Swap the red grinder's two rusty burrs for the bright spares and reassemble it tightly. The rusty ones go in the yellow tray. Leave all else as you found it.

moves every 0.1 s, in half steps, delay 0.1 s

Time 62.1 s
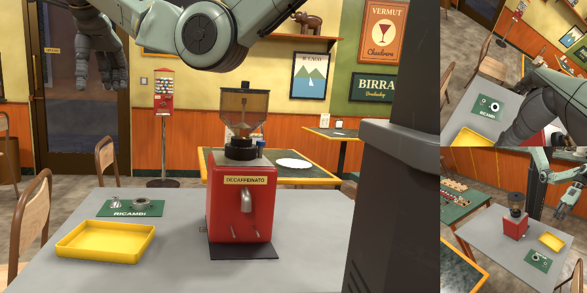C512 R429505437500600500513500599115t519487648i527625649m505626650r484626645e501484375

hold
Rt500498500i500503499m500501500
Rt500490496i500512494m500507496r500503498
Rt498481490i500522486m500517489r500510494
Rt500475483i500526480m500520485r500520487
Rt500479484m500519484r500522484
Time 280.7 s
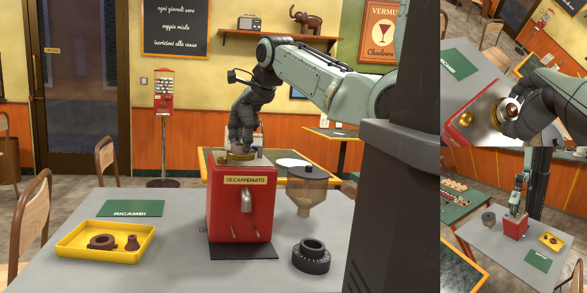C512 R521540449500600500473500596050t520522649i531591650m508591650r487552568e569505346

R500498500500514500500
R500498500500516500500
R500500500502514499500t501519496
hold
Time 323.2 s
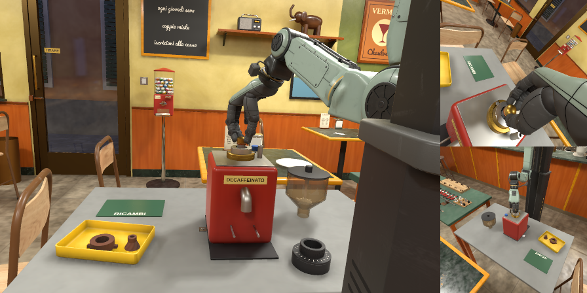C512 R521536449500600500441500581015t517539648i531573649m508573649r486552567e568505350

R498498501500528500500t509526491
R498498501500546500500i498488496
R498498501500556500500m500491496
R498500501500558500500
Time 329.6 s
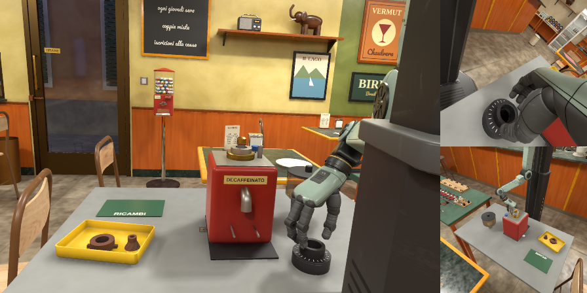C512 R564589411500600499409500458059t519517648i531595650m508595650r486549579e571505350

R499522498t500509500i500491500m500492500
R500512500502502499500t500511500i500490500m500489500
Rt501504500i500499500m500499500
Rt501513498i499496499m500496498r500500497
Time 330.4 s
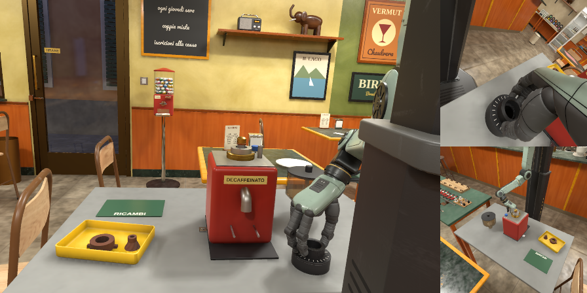C512 R565592412500600500409500458050t519522648i531591650m508591649r486549576e572505351

R499490498r500500497
R499476498r500501497
R500458500
R500448500r500501497
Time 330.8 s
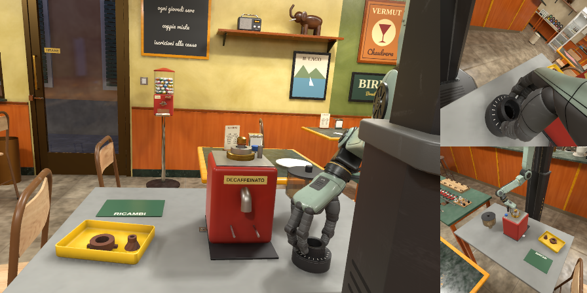C512 R564589411500600500409500458050t520522648i531591650m508591649r486549572e571505349

R500464500
R500488500r500501497
R500498500
hold
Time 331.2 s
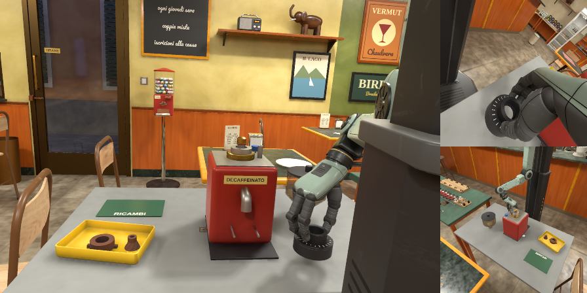C512 R564583411500600500409501459050t520522648i531591650m508591649r486550569e571505347

R500492500500502500500r500501499
R500454500500514500500
R500412500500528500500
R498396501500536500500
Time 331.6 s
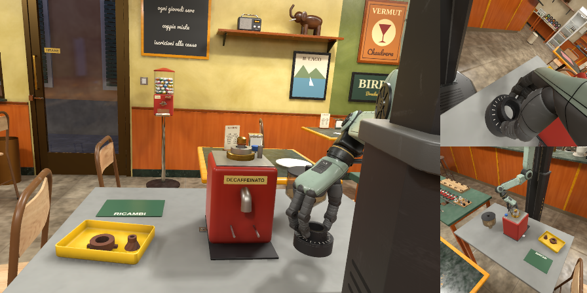C512 R565575412500600500406501465050t520522648i531591650m508591649r486551568e570505343

R496398501498536501500
R489402510498536501500
R477408520500534500500
R463416534500534500500
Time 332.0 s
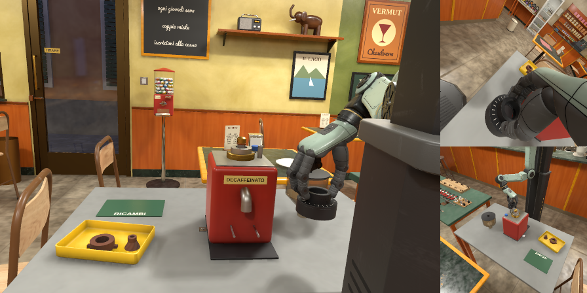C512 R563556412501600500401501489050t520522648i531591650m508591649r486552568e568505339

R450422544499532503500
R440428552501530502500
R436432555501524502500
R435434558501514502500
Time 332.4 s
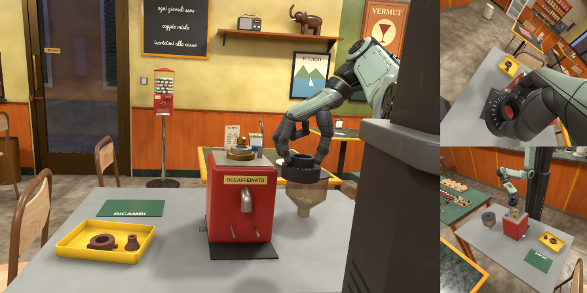C512 R551537423501600500401501515050t520522648i531591650m508591649r486552568e570505344

R435434558
R433434558
R435434558
R435434558
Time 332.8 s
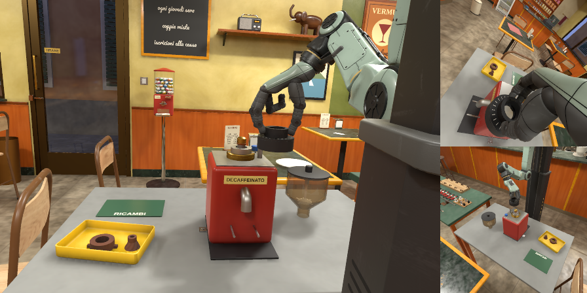C512 R537522435501600500402501519050t520522648i531591650m508591649r486552568e569504361

R437436557
R443452549
R453476541
R471524527
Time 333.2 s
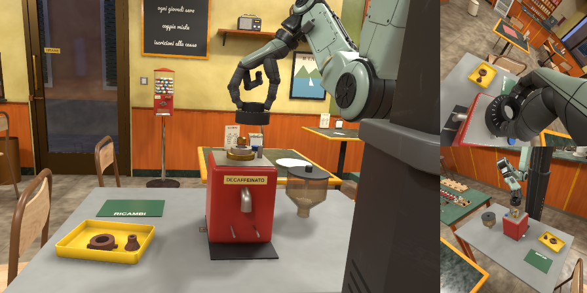C512 R524511447501600500402501519050t520522648i531591650m508591649r486552568e565500376

R487562513
R496552501
hold
R502502499
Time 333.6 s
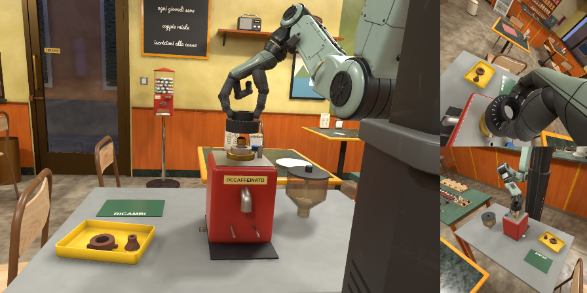C512 R521519450500600500402500519050t520522648i531591650m508591649r486552568e565501374

hold
hold
hold
R502508499
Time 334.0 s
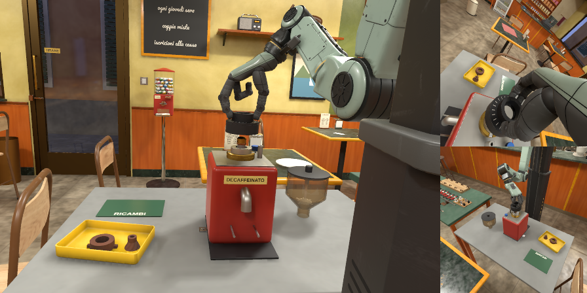C512 R521519450500600500402500519050t520522648i531591650m508591649r486552568e565501373

R502516499
R500518500
R500516500500498500500
R500516500500490500500
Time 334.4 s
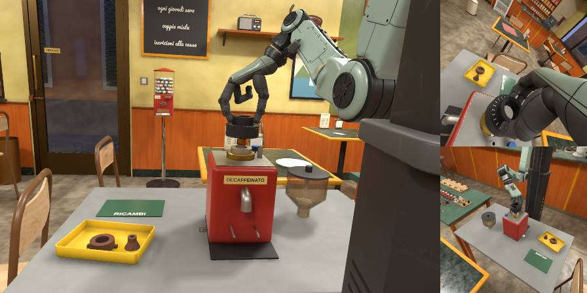C512 R521523450500600500402500519050t520522648i531591650m508591649r486552568e565501372

R500520500500480500500
R501524502500470500500
R501526502500464500500
R500526500500464500500
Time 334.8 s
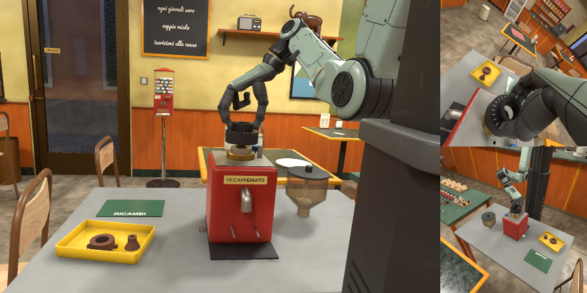C512 R521528450500600500400500501050t520522648i531591650m508591649r486552568e565500376

R500524500500466500500
R500522500500474500500
R500518500500482500500
R499516498
